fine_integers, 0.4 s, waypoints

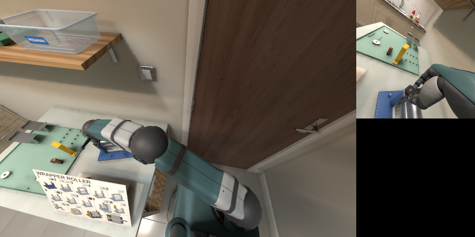R 212 726 159, -8 3 -100, 33 94 0, 5, tips 13 33 123, 15 62 125, 7 45 63. Base. Camera 14 189 803, 59 13 -80, 21 -98 0
21153,72645,15949,-5197,-30138,-230,471,1313,3348,12332,1533,6179,12493,672,4459,6260,0,0,0

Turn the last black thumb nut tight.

20636,72763,15937,-4981,-30232,-186,1388,1432,2538,12352,1614,6897,12540,671,4413,6460,-12,0,10
